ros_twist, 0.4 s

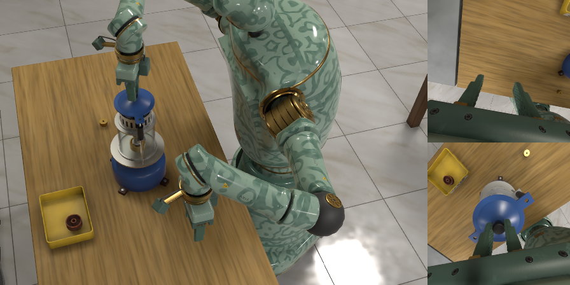R 487 53 329, -1 0 -100, -42 -91 0, 21. L 428 442 270, 0 -1 -100, 2 -100 1, 55. Base. Camera 637 1118 1361, -22 -62 -75, -96 28 5

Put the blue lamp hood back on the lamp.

right_twist: {linear: {x: 0.001, y: -0.003, z: -0.023}, angular: {x: 0.00, y: 0.00, z: 0.02}}
right_gripper: {position: 0.000}
left_twist: {linear: {x: 0.000, y: 0.000, z: 0.000}, angular: {x: 0.00, y: 0.00, z: 0.00}}
left_gripper: {position: 0.055}
cmd_vel: {linear: {x: 0.000, y: 0.000}, angular: {z: 0.000}}
